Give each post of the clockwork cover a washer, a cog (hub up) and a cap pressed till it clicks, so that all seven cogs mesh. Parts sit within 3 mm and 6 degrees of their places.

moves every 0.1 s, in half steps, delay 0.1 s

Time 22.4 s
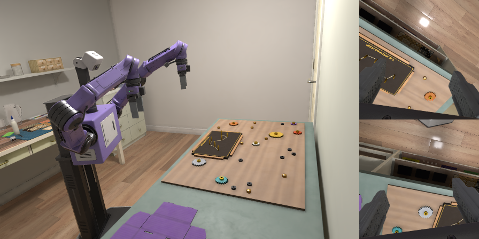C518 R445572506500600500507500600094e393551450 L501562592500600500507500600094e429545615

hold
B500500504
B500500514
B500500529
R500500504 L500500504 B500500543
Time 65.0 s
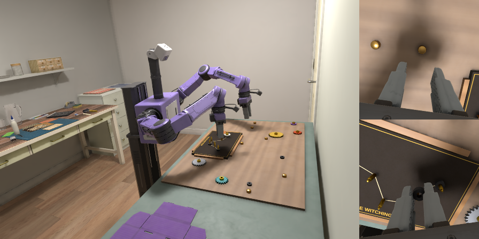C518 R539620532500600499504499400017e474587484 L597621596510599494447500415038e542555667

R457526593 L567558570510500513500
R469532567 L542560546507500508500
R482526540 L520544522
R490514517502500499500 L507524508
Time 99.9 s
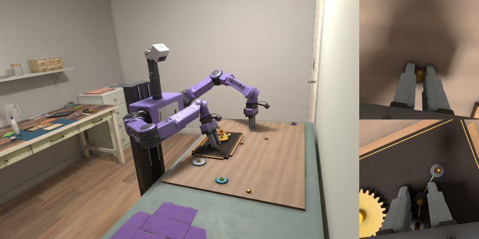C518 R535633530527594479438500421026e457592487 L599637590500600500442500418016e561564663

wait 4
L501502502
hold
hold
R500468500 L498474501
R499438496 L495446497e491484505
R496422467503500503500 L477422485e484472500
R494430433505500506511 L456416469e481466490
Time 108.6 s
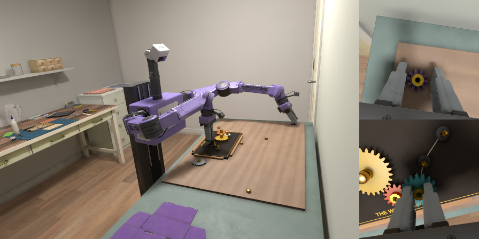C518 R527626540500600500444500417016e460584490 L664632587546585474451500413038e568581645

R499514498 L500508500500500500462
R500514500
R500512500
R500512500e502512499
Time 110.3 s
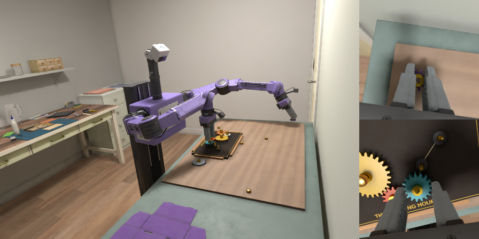C518 R528624537501600499444500417037e460584490 L661624586545585474450500413016e567578646

R525480394492500491500 L384458450500508500500e479438556
R527490390491500489500 L373478446501508502500e477446547
R527494390493502488500 L369492444501510502500
R525496389493502488500 L366498444500510503500
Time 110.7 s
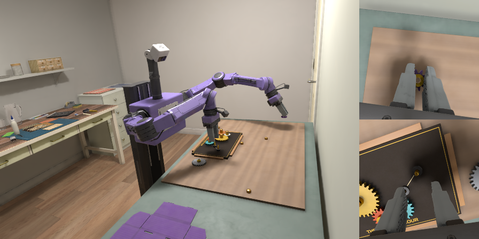C518 R532620520506600496444500417037e455585488 L643617577545585472446500416016e564567655

R525498389493502488500 L366502444500510503500
R525500389491500489500 L368502443500510503500
R525500389491500489500e492526494 L368502443501510502500
R525498389491500489500e496526495 L368502443500510500500
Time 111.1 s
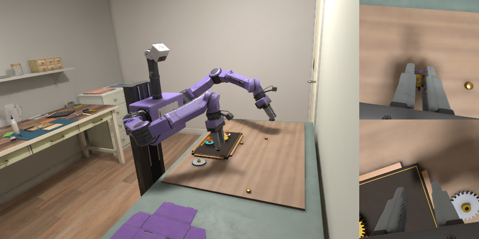C518 R536620502512599492443500418037e452588486 L622616568543585469442500419016e560560659

R525498389491502489500e497524497 L368502443500510500500
R525498389490502488500e497522497 L368502443501510502500
R527498390490502488500e502520499 L368502443501510502500e479468471
R525498389490502488500 L368502443501510502500
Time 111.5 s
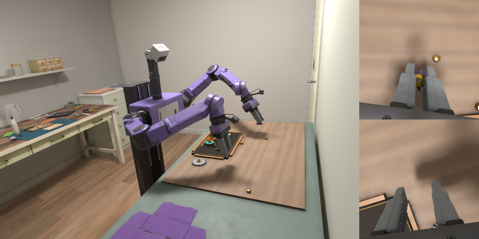C518 R540620484518598487443500418037e451592485 L600616559541585467437500422016e556554657

R524500390493502488500 L368502443500510500500
R524498390493500488500 L369500444500510500500
R524498390491500486500 L369500444498510501500
R524498390490500488500e522508508 L369500444500510503500e464472447
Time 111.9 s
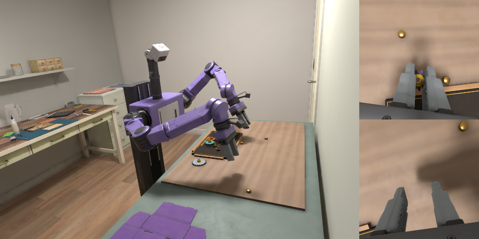C518 R544619466524596484442500418037e452594485 L579617549540585465433501426016e551548650

R525500389490502488500e527506511 L369500444500510503500e463474442
R525506389490502488500e533504515 L369500444500510500500e458476439
R525514392490502488500 L368502443500510500500e454478434
R523528399491500489500 L368508443500510500500
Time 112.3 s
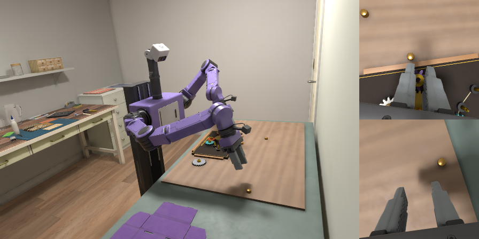C518 R548620448530593479442500419037e456595487 L558617540537585463429500429016e545543641

R521542408491500489500 L373514446500510500500
R517550432 L396526455
R511550457 L425532468498506501500
R508534481 L456526481
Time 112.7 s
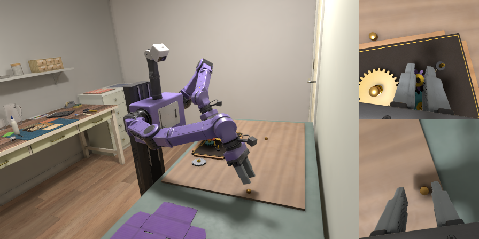C518 R551627434534591476442500419037e462595490 L538619531536585462426501433016e537540630

hold
R503506500
hold
hold
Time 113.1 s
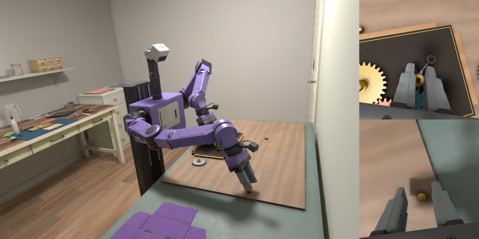C518 R552630432535590475442500419037e463596491 L535622530535585460425500434016e534541626

hold
R500502500 L500502500500502500500
R500506500499500498500 L500506500500504500500
R500510500 L500508500500506500500
R500512500 L500512500
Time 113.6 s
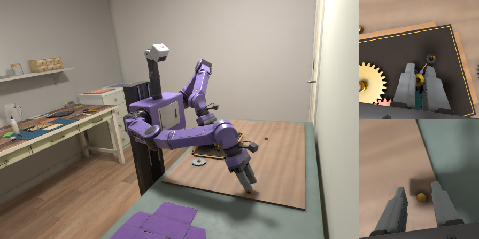C518 R551631432535590475442500419037e463597490 L535622530534585460424500435016e534541626

R500514500 L500512500
R500514500 L498514501
R500514500 L498512501
R500514500 L498512501
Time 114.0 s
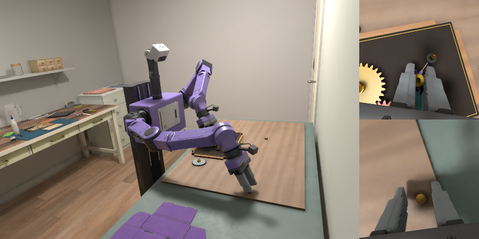C518 R551633432535590474442500419037e462598490 L534624530534585459423500436016e535541625

R500514500 L500512500
R500512500 L500514500
R500508500500500500463 L500514500
L501512502
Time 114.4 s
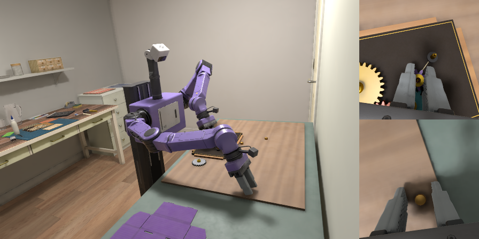C518 R552635432536590475442500419037e461599490 L534626530534585459423500436016e535542625

L501512502
L500510500
L500508500500500500511
hold
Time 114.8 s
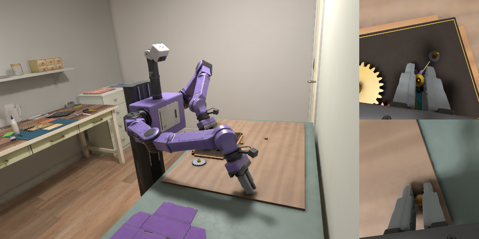C518 R552635432536590474442500419016e461599490 L535628530534585460423500436017e535542624

hold
hold
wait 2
R498468504 L500472503e507498512
R497434513e500480500 L502448512503500500511
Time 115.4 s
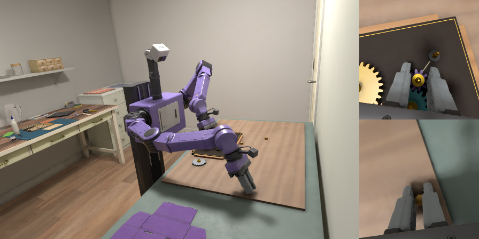C518 R551635432535590475442500419016e461599490 L535629530534585460423500436027e535542624

R491410543e481482490 L509442539507498505500
R484410575 L515452573513496510500
R478432606 L521472599517496515500
R473456625 L526484611518496516500
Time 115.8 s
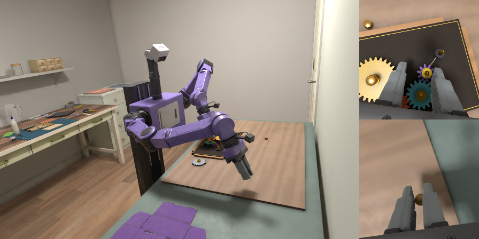C518 R550622439536590474442500419016e459597488 L536620537531588463424500435038e537541630

R470480638 L527496615520496518500
R469492642e446506482 L526500618520496518500
R468500645e457504486 L526504618520496518500
R468502645e471500490 L525504619521496516500
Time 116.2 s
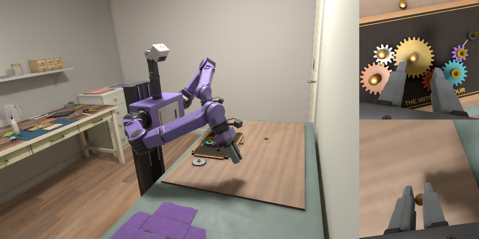C518 R546618461536589474442500419016e448597484 L540619555523593473426499433038e543541646

R468504645e479496494 L525504619521496516500
R468502645 L522504619520496518500
R468502645 L519506619520496518500e514534597
R470502646 L519508619520496518500
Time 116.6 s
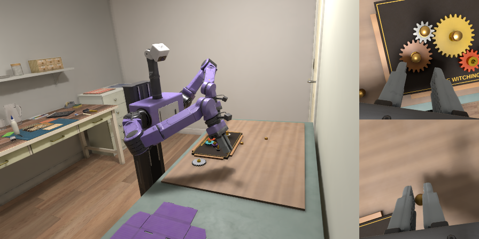C518 R541618484536590474442500419016e444596483 L544619574515597483427499432038e547544662

R471502645 L519512619520496518500
R470502643 L518518617518496516500e511556589
R470502643 L516534611518496516500e517568584
R468504645 L514548600517496515500e518572573
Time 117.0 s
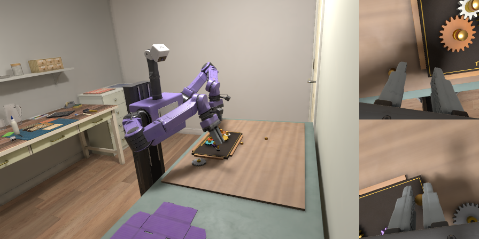C518 R536618507536590474442500419016e445593483 L547621593506600493429499430038e548551678

R468510645 L511558574
R470516638e557470526 L508556548509498505500
R474526614 L503540523
R482534582
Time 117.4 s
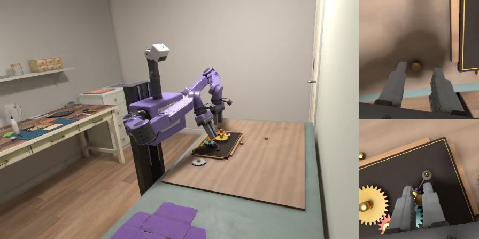C518 R531619530536590474442500419016e452587486 L549630604500600499430500429038e551561688

R488528546 L500508503
R493516523
hold
L500500500
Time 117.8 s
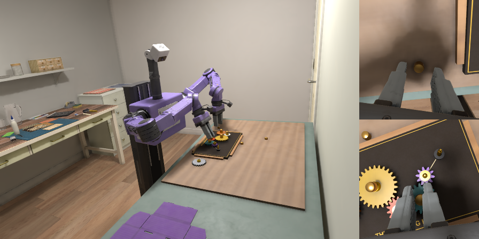C518 R529623538536590474442500419016e457586488 L549632605500600500430500429038e552562688

R500500500
hold
R500502500 L500502500
R500506500 L500506500
R500508500 L500510500
R500510500 L500512500
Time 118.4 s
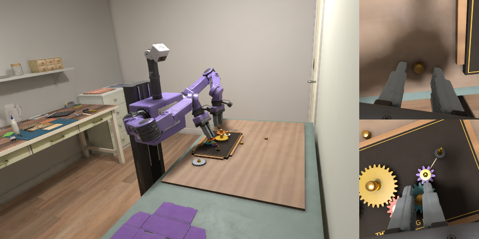C518 R529624538536590474442500419016e457586488 L549632605500600500430500429038e552562688

R499510498 L500514500
R499510498 L500514500
L500514500
R500504500 L500512500
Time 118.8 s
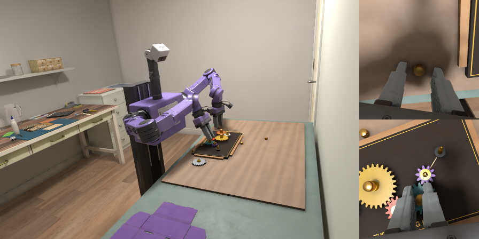C518 R529625538536590474442500419016e457587488 L549634605500600500430500429038e552563687

L500512500
L500512500
hold
hold
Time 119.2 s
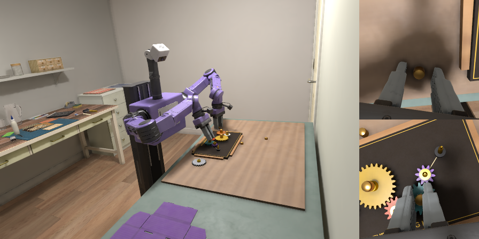C518 R529626538535590474442500419016e457587488 L549636605500600500430500429038e553564687

L500502500
R500500500500500500511 L500500500500500500462
hold
hold
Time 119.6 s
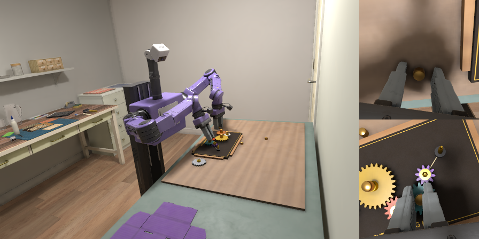C518 R529626538535590474442500419016e457587488 L549637605500600500430500429034e553564687

L500500500
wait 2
R495480491503500503500 L499468496
R488462476505500506511 L496436488
R478458451510500512500e459490484 L487414462
